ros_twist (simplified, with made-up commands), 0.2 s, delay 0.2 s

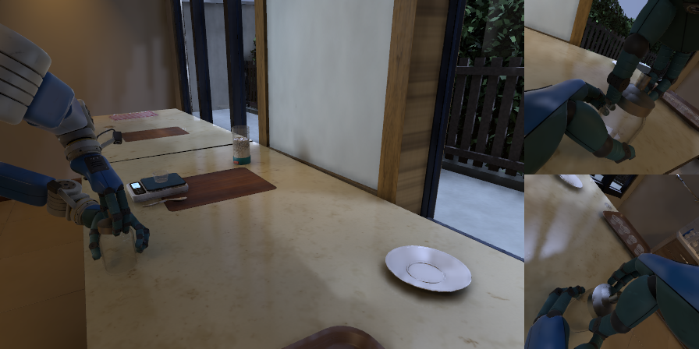R 459 -190 108, 0 0 -100, 11 -99 0, 62, tips 15 6 124, 21 84 126, 4 82 125. L 458 -186 44, -20 -89 -41, -98 22 0, 65, tips 15 -4 125, 21 -84 125, 4 -85 125. Base. Camera 341 -862 411, 55 77 -33, 80 -59 -3

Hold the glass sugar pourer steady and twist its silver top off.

right_twist: {linear: {x: 0.000, y: 0.000, z: 0.000}, angular: {x: 0.00, y: 0.00, z: 0.00}}
right_gripper: {position: 0.055}
right_thumb: {thumb_x: 0.000, thumb_y: 0.000, thumb_z: 0.000}
right_index: {index_x: 0.000, index_y: -0.023, index_z: 0.000}
right_middle: {middle_x: 0.000, middle_y: -0.016, middle_z: 0.000}
left_twist: {linear: {x: 0.000, y: 0.000, z: 0.000}, angular: {x: 0.00, y: 0.00, z: 0.00}}
left_gripper: {position: 0.050}
left_thumb: {thumb_x: 0.000, thumb_y: -0.068, thumb_z: -0.005}
left_index: {index_x: 0.000, index_y: 0.029, index_z: -0.005}
left_middle: {middle_x: 0.004, middle_y: 0.031, middle_z: -0.005}
cmd_vel: {linear: {x: 0.000, y: 0.000}, angular: {z: 0.00}}
